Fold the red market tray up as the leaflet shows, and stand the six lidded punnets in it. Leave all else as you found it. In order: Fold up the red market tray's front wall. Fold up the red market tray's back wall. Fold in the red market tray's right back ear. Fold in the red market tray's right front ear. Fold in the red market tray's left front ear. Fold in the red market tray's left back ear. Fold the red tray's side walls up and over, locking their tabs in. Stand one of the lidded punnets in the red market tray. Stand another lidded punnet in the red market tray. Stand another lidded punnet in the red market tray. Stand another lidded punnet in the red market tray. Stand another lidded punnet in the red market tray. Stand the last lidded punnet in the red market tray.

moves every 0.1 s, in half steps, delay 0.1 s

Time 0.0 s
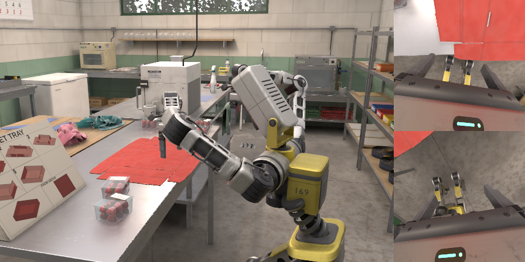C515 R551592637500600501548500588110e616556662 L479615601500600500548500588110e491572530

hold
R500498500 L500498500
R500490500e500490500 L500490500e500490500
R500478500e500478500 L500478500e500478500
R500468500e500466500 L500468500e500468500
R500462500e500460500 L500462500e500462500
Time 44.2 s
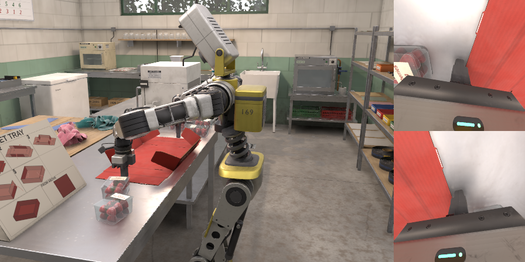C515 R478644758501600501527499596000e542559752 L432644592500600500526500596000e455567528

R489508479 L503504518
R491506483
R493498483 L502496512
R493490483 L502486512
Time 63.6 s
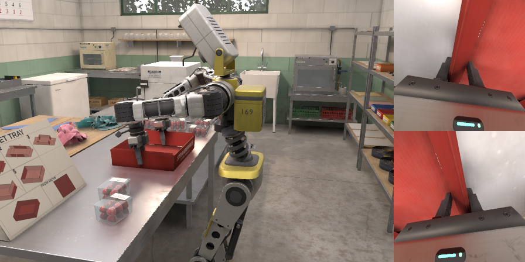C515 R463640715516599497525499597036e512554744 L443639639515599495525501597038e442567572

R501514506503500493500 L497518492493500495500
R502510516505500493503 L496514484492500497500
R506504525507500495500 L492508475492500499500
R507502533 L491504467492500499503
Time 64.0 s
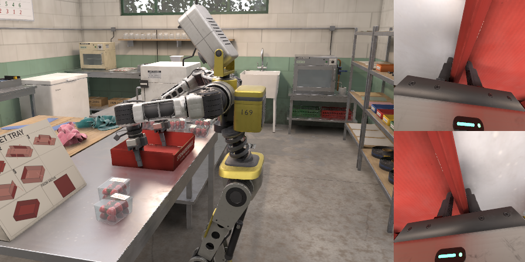C515 R464642716520598497525498597031e510555743 L443641638520598493525502597031e442569572

R507498533503500495500 L489500463492500499500
R509496533503500493500 L489498465493502497500
R509496533503500493500 L489500467493502495500
R506498527503502493500 L492500473493500495500
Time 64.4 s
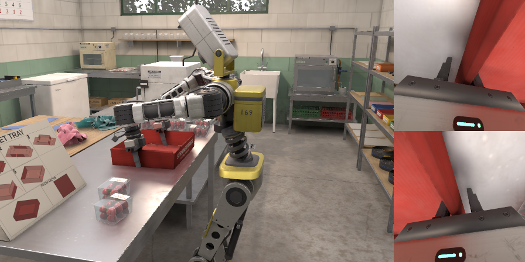C515 R465642720523597497524497597036e512555744 L442641633522597491526503597036e442569569

R505502521503502493500 L493502479493500497500
R505506518504500489500 L493506483491500493500
R504508514504500483500 L494508485490500487500
R504512514501500482500 L494510485489500483500
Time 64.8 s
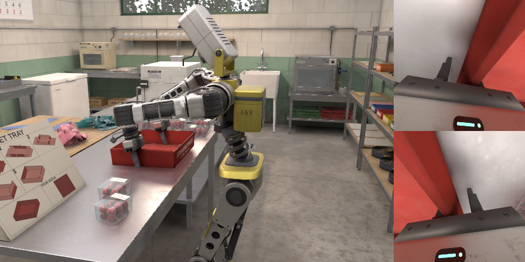C515 R465641721528596496524497597036e509556743 L442641632527596490525503597036e442570570

R504518516499500480500 L496516484489502481500
R506524515499500480500 L495522482489502481500
R508524515499502478500 L497524482489500481500
R508528513499502478500 L497528482487500482500
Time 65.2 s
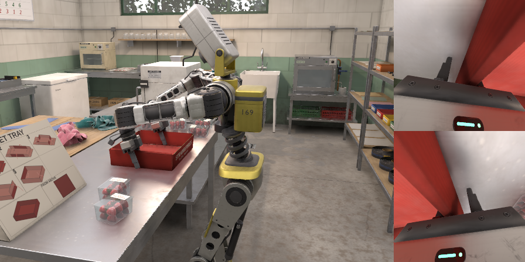C515 R464642721534594495523497597035e507557741 L441641633533594489526502597036e443571572

R506532513501504478500 L497532482487500482500
R506536511499504478500 L496534484
R503536510 L496536486
L496536486486498484500
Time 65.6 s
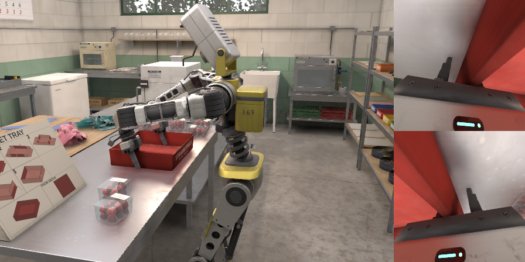C515 R465642721535593494523497597035e505558740 L442642632535593489527501596035e443572573

R505534509
L496534486
hold
R505530509499502476504 L496532488487500482504
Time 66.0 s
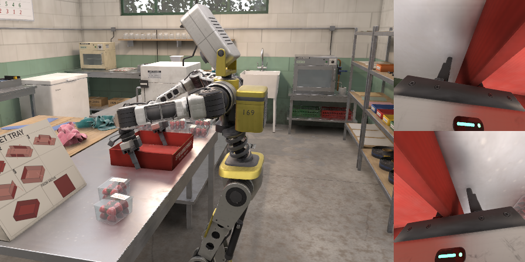C515 R464642721534594494523497597034e505558741 L442642633535593489526502596035e443572573

R504520501499502480500e473508484 L499520494490498485500e503506518
R501508494498502484508 L500508502493498491510
R500496486497502490500 L503496510497498494500
R501482482497502496508 L506482515500500500508
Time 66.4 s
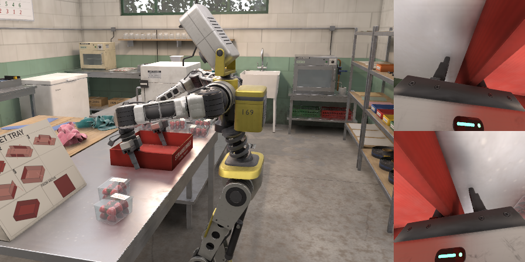C515 R464642721534594493524498597044e506557741 L441642633534594489526502597045e442571573

R502458486501500508500 L508458511503500510500
R501430494505500521510 L505430505507500521510
R502414498506500529500 L502414500510500527500
R500410500506500529510e566460523 L500410500508500529510
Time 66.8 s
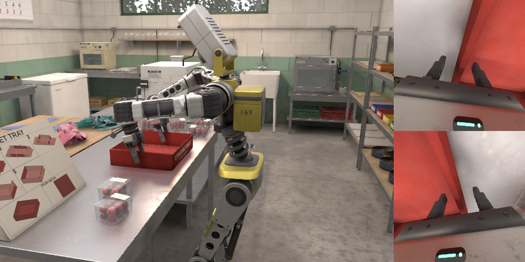C515 R464633718525597494525500597062e512552744 L442633636525597493525500597063e442565570

R500416502506500527500e559466516 L498418500506500529500
R500430500506500525504 L500430498506500525504
R502456500504500516500 L500454498504500516500
R500478500503500508500 L500478500503500508500
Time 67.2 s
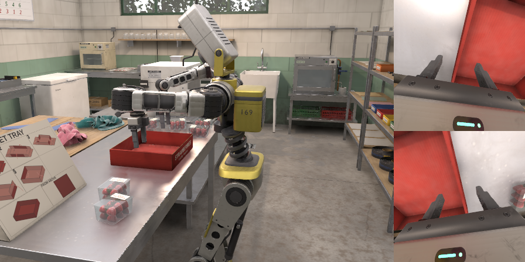C515 R464615718503600499525500597076e526546748 L443615635504600499525500597077e442553564

R498494500
L500500500
hold
hold
hold
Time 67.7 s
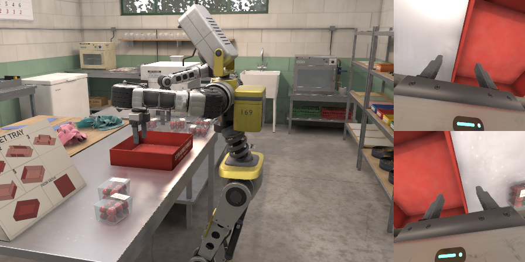C515 R464612718500600500525500597076e528545749 L443612635500600500525500597077e442551563

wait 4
R502500516500500500503 L491498451500472500509
R502498530500500500507 L483496399500442500518
R505496534 L480496378500430500500e530490385
R505496534500500500503 L480496380498430500508
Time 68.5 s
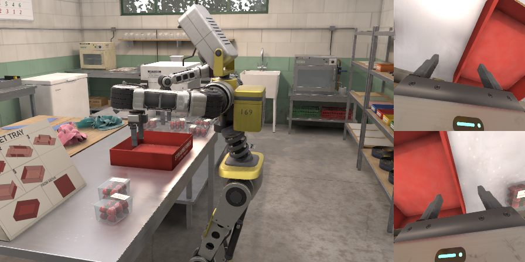C515 R464612721500600500525500597083e529546749 L441612625500600500504500600095e444551553

R505498536 L481496382498430500500
R503496536500502500503 L482496379500430500500
R503494534 L482496379500430500500
R505496534500500500504 L481496382498430500500
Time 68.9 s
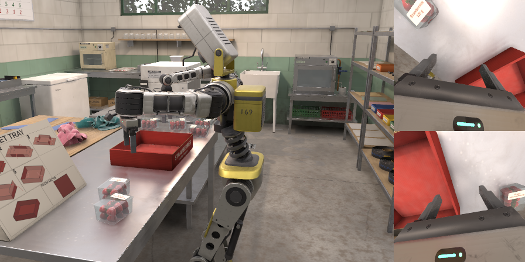C515 R465611728500600500526500597089e533547750 L437611599500600500453500589103e454551529

R505498534 L481496382498432500500
R505496536500500500503 L481496384500432498500
R505496534 L482504387500434500500
R503496534502502500504 L483518399498442500500
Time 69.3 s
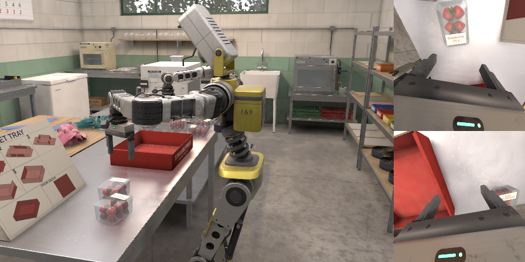C515 R466611736500600499526501597096e536548751 L433610573500600501415500553103e470554511

R503496536 L488542435498462500500
R503496534500500500500 L496558470500482500500
R503500522 L499544492
R501500510 L500522498
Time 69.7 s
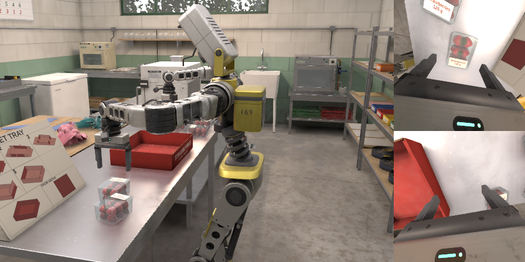C515 R467609743500600500526500597100e538549751 L430618558500600500403500525103e479557505

hold
hold
L500500502
hold
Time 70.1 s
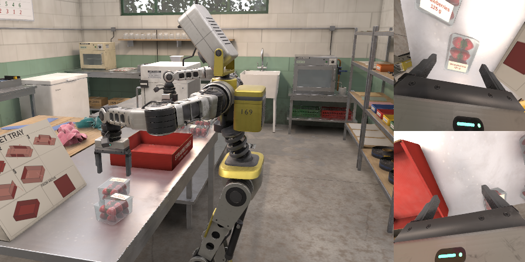C515 R467609745500600500526500597100e538549751 L430620558500600500403500525103e479558505

hold
hold
L496530503498502500500e491498505
L493560505498502500497e481504509
L495568505500502500500e483508509
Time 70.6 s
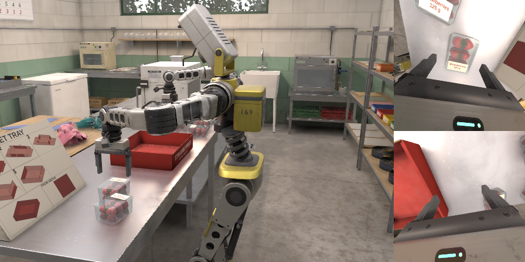C515 R467609744500600500526500597100e538549751 L430623558500600500403500526103e478557506

L498556502e487508506
L500530500
L500510498500500500500
hold
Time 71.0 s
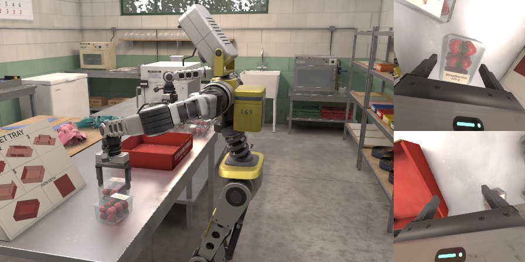C515 R467609744500600500526500597100e538549751 L429634559500600500404500527100e476559508

L502500500500500500483
hold
L500502500
hold
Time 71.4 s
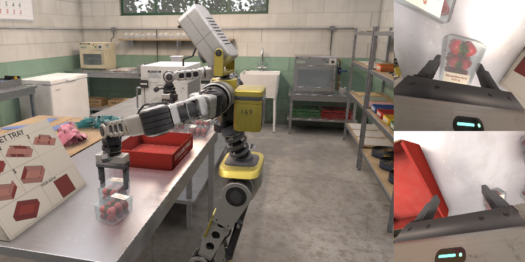C515 R467609744500600500526500597100e538549751 L430634559500600500404500527083e476559507

hold
L500500500500500500496
hold
hold
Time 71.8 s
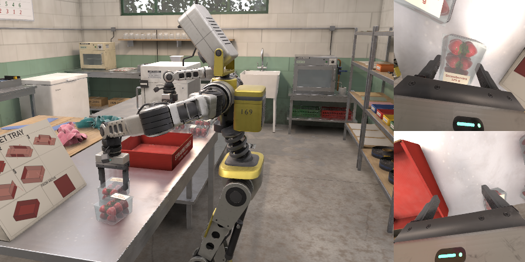C515 R467609744500600500526500597100e538549751 L430635559500600500404500527081e476559507

hold
L500460500
L500418500
L498396502
L499400506500502500500
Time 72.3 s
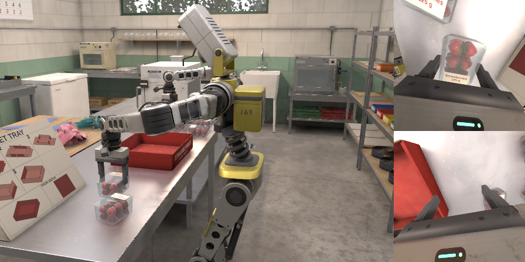C515 R467609744500600500526500597100e538549751 L429626559500600500404500527081e477558506

L500412530500514500500
L501430561500528498500
L501460593500542498500
L501486615500552500500e425472566
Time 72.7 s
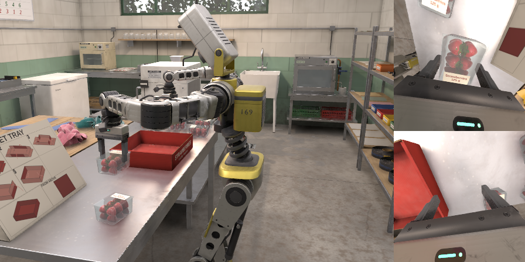C515 R467609744500600500526500597100e538549751 L429606568500600500409500540081e470553512

L502500625500556500500
L500500627500556500500
L502500627500558500500
L502500627502558500500
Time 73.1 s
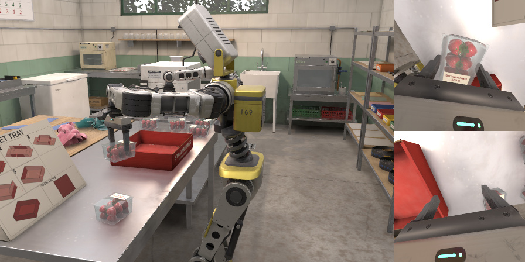C515 R467609744500600500526500597100e538549751 L430606591500600499429501570081e457549525

L502500625502556500500
L502500625502556500500e458492611
L502500627500558500500
L500500627500558502500
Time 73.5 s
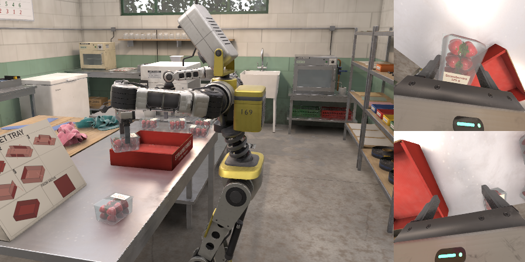C515 R467609744500600500526500597100e538549751 L430606622501600499470501595081e444547555

L500500625502556502500
L502502621502554500500
L501516605502548500500
L500530583500538502500
